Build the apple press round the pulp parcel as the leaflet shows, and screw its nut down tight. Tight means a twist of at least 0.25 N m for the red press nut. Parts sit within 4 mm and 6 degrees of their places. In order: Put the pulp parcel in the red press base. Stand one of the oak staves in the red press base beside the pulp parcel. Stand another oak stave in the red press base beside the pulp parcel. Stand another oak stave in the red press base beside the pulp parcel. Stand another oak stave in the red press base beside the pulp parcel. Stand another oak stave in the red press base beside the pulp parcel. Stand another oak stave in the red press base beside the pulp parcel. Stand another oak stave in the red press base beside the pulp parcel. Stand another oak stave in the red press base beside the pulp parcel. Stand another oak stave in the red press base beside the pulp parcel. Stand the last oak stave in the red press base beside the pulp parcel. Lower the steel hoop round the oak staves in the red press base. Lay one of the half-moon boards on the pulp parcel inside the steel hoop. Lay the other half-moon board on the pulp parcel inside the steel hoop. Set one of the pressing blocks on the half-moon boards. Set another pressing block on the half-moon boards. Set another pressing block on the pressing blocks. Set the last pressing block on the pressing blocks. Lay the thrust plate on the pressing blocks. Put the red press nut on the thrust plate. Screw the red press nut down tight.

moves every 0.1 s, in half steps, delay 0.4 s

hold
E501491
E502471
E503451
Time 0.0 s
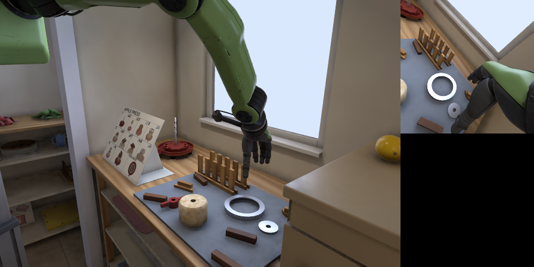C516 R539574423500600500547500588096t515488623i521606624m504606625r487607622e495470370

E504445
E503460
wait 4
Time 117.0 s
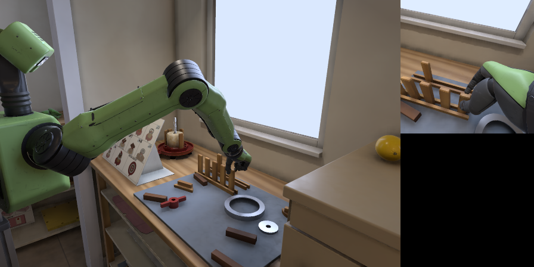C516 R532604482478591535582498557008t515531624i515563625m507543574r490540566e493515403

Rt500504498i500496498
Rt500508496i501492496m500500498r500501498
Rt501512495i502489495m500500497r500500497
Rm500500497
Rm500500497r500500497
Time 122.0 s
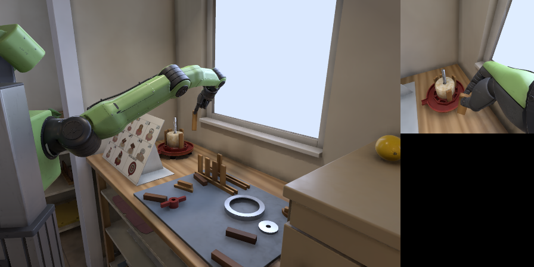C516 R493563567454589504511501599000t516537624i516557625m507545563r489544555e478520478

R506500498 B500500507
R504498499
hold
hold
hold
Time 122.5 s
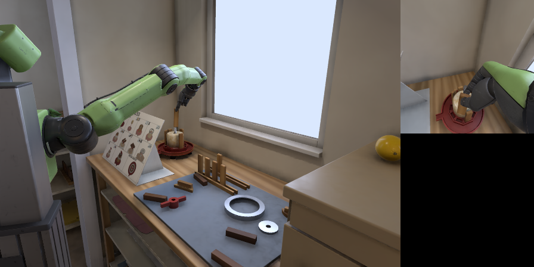C516 R472563581454589498498501600000t516537624i516557625m507545563r489544555e468520491

R500506500
R500518500e500518500
R500532500e500534500
R500538500e498542501
R500528500e498532501
hold
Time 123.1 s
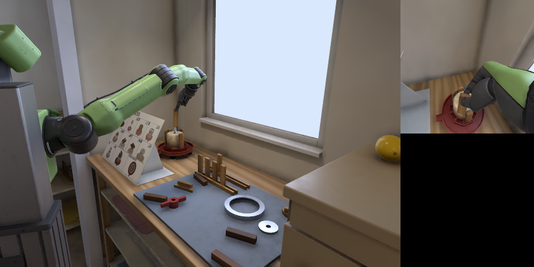C516 R472564581454589498498501600000t516537624i516557625m507545563r489544555e468520491

hold
R496498501
hold
hold
R495536504502502499500
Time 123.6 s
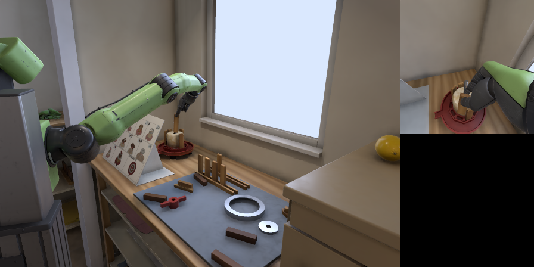C516 R472571581454589498498501600000t516537624i516557625m507545563r489544555e468528491

R488570509
R487584511503504497500t502511496i501490497
R490574513502506495500
R492560507502506495500
R495544504502504495500
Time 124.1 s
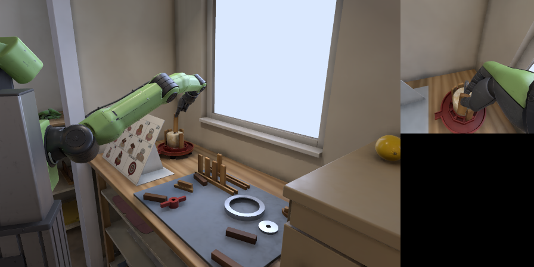C516 R471573582454589499498500600000t516537624i516557625m507545563r489544555e469528491

R499524503
R500508500
hold
hold
hold
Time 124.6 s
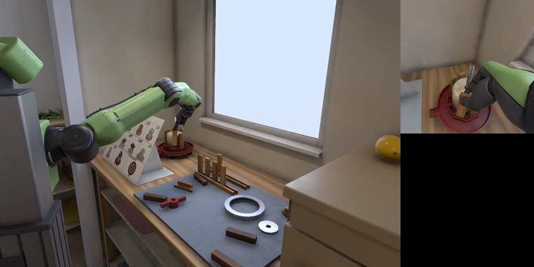C516 R469591584457590502502499600000t516538624i516558626m507545563r489544555e471532491

hold
R498498501
hold
hold
R498500501
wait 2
R499508496508498499500
R496514495514494497500
R499518496511496496500t501510497i502488496
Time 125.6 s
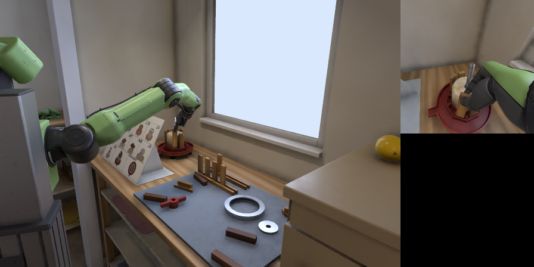C516 R469592584458591503502498600000t516538624i516558626m507545563r489544555e471532491

R497518499
R497520499504502499500
R497518499502502499500
R499510498
hold
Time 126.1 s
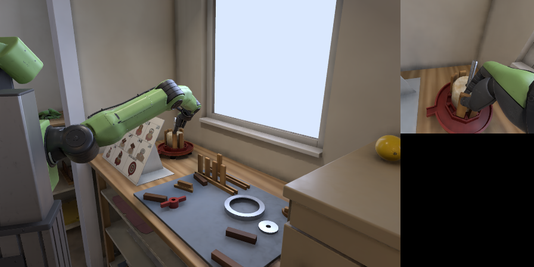C516 R469595584460591508500491600000t516538624i516558626m507545563r489544555e473533489

R498500501
hold
Rt500508497i501492497
Rt500503499i500497499
Rt500499500i500501500
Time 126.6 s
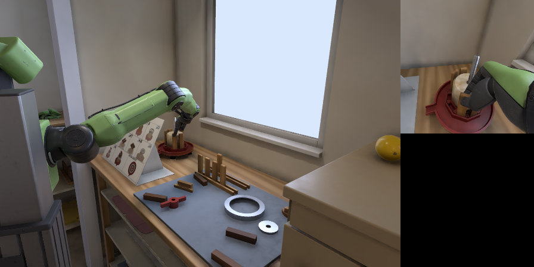C516 R468598584460591509500491600000t516537624i516558626m507545563r489544555e474534488

Rt500498500i500502500
Rt500497500i499503500
Rt500496500i499504500
Rt500495500i500504500m500499505r500498504
Rm500499504r501497506
Ri500501500m499499508r501498507
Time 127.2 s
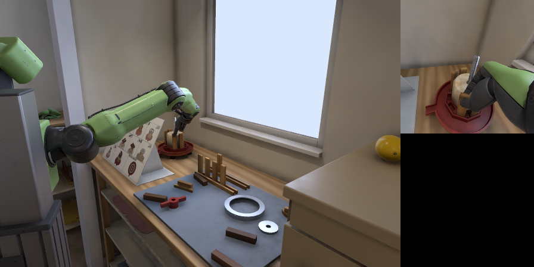C516 R468598584460591509501491600002t516535624i516560626m507545563r489544555e474534488

Rt499499500r500499506
R500498500m499501504r500500504
R500488500500498500500m500500502r500500503
R500476500501496502500m500500502
R500460500499496503500m500500502
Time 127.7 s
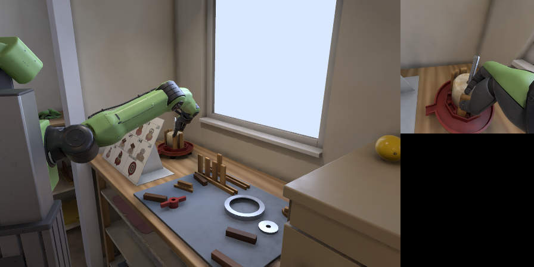C516 R468598584460591509501491600008t516530624i515564626m506543569r490541562e474534488

R500452500500496504500m500500502
R500464500
hold
hold
hold
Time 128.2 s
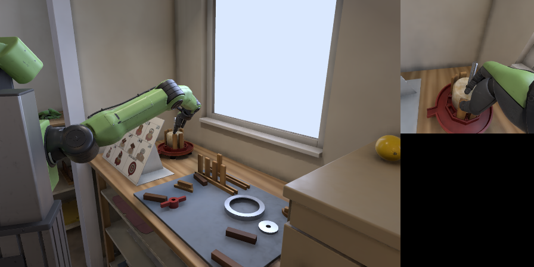C516 R468592584459591508498491600009t515530624i515564626m506543573r490541566e474533488

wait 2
R500496500
R500490500e500490500
R498480501e500480500
R497474499e500472500
R499468498e500468500
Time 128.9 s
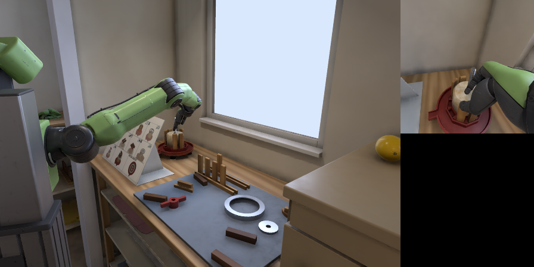C516 R468589584458590508498490600009t515530624i515564626m506543574r490541566e473532488

R500462500e500462500
R500454500e498458501
R499448498e498454501
R499444498e498452501
R499448498e498452501
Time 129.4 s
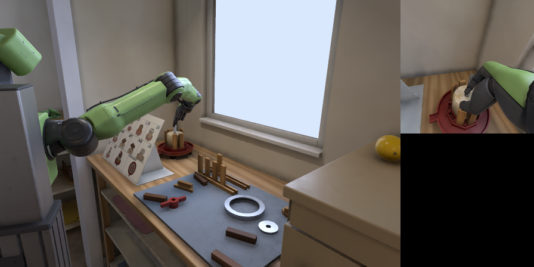C516 R468583584458590508498491600009t515530624i515564626m506543574r490541566e473526488

R498452501e498452501
R497452499e498454501
R499454498e500454500
R499452498e500454500
R499452498e498454501
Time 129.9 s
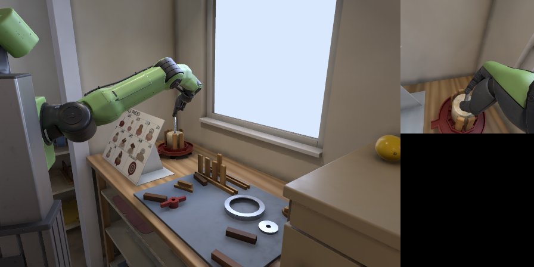C516 R468569584457590507497491600009t515530624i515564626m506543574r490541566e473514488

R500450500e498452501
R500452500e498454501
R499452498e498454501
R497452499e500454500
R499454498e500454500
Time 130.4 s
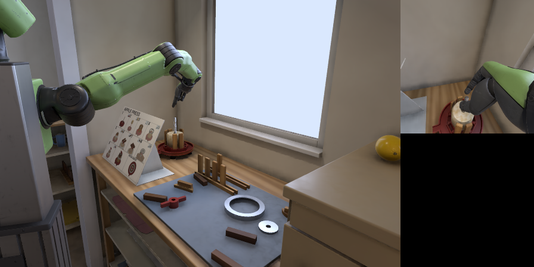C516 R468557584457590507497491600009t515530624i515564626m506543574r490541566e473502488

R499454498e500454500
R499452498e500454500
R499450498e498452501
R500450500e498452501
R498452501e498454501
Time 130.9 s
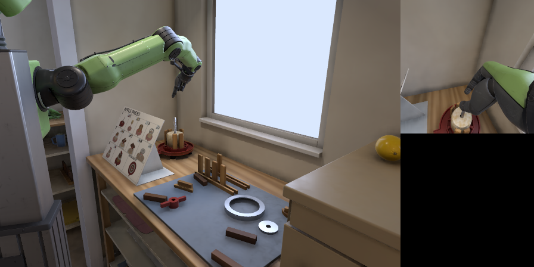C516 R468544584457590507497491600009t515530624i515564626m506543574r490541566e473489488

R497452499e498454501
R499454498e500454500
R499454498e500454500
R499452498e500454500
R499454498e500454500
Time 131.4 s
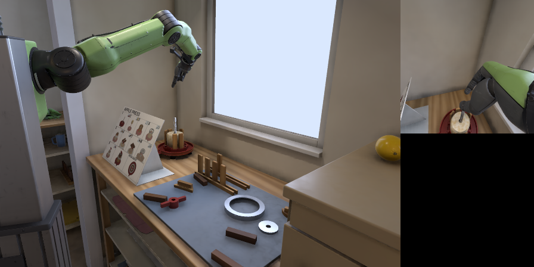C516 R468532584458590508497491600009t515530624i515564626m506543574r490541566e473477488

R500450500e498452501
R499452498e498454501
R497450499e498452501
R497454499e500454500
R500452500e498454501
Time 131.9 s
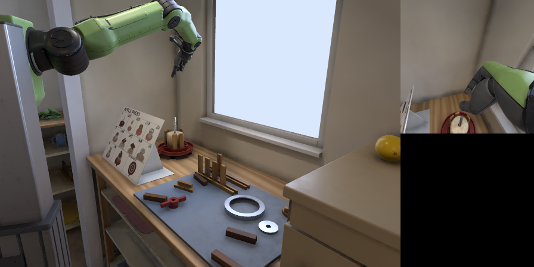C516 R468520584457590507497491600009t515530624i515564626m506543574r490541566e473465488

R499452498e500454500
R499456498e500456500
R499464498e502456499
R500472500e500466500
R500480500e500478500
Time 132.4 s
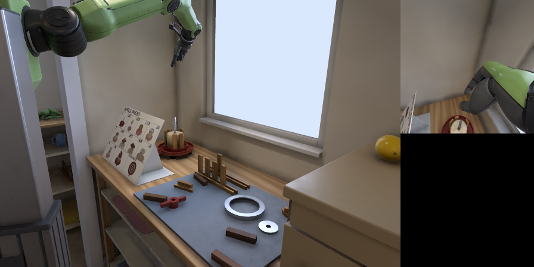C516 R468507584458590508497491600009t515530624i515564626m506543574r490541566e473452488

R498488501e498488501
R498492501
hold
hold
R517536489500506504500t500497500i500503499
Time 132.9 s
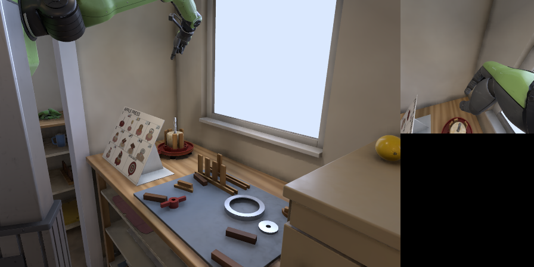C516 R468499584458590508498491600009t515530624i515564626m506543574r490541566e473442488

R533576476499512509500
R543598468498516512500t500497500
R541594467497518510500
R535594464497518508500
R531594464497518508500i499500501
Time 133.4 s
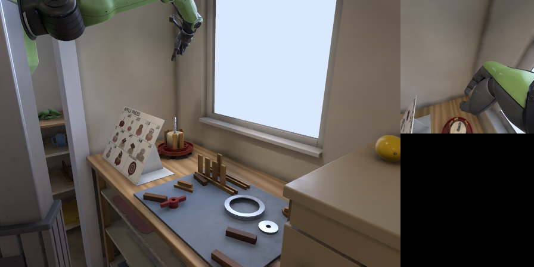C516 R470504582456590508501491600010t515529624i515565625m506543574r490541566e474443487

R530594462498518505500
R530594462497520503500
R529592460496524500500
R525594456495524498500
R523592454494526496500
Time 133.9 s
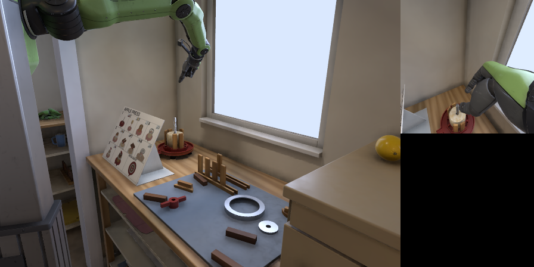C516 R480529574450586514517494598014t515527624i515567625m506543574r490541566e484457480

R521592451493528494500
R519588450493530492500
R517582446492530490500
R515566451493524492500
R513548458495520493500
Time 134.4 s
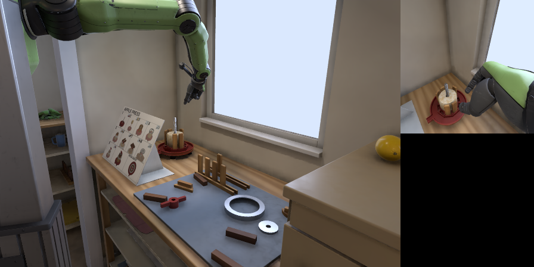C516 R487553563455587521538497593013t515527624i515567626m506543574r490541566e489469473

R511538463495516493500
R508534465495516493500
R509534464495516493500
R510534461496516495500
R510532461496514495500
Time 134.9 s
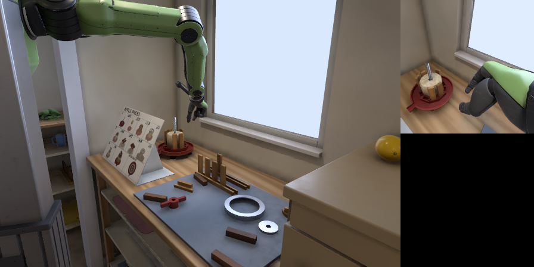C516 R492571551466591525557499582013t515527624i515567626m506543574r490541566e491477466

R513532456495514493500
R518540441493520492500
R524548424493524492500
R526550414491526493500
R525544417491524495500
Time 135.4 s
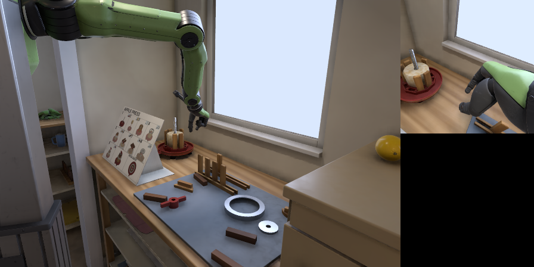C516 R495580541474593526568499573013t515527624i515567626m506543574r490541566e492481462

R517528446494514496500
R505510479497506499500
hold
hold
R502520499505498502500
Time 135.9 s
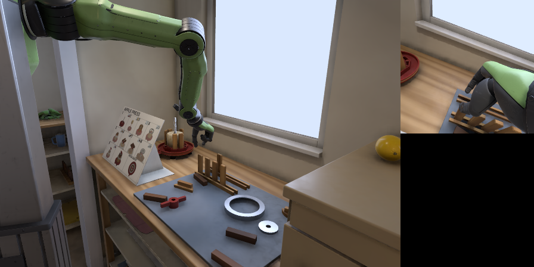C516 R502592521485596523582499558013t515527624i515567626m506543574r490541566e493487453

R501540497510498504500
R498548494511500506500
R497538499508500503500t500503500i500497499
R497530503t501504499i501494498
R498524505t500503500i500497500
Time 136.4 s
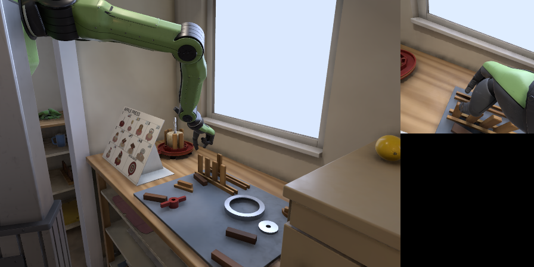C516 R502595521484596525582499557013t515527624i515567626m506543574r490541566e493490449

R497514503502500499500t500502500i500497500
Rt501505499i501495499m500500498r500500498
Rt500499500i500501500m500501500r500499500
R502500499t500502501i500498501m500500501
Rt500501501m500500501r500500501
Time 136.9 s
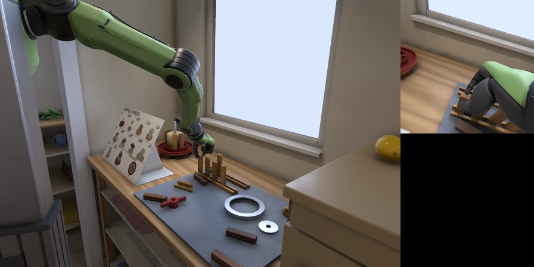C516 R502603520482594529582498558008t515530624i515563625m506543574r490541566e488508438

Rt500503500i500496500
Rt500505500i501494500
Rt500505500i501494500
Ri501494500
Rt500503499i501496498
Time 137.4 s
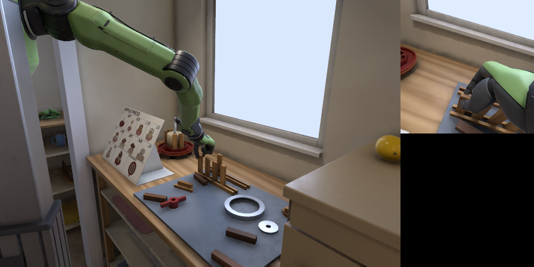C516 R502603521482594530582497558004t515533625i516560626m506543574r490540566e487509438

Rt500507497i501492496m500500498r500500498
Rt501512496i502488495m500500497r500500497
Rt501512496i502489496m500500497
Ri502489496m500500497r500500497
Rm500500497r500500497
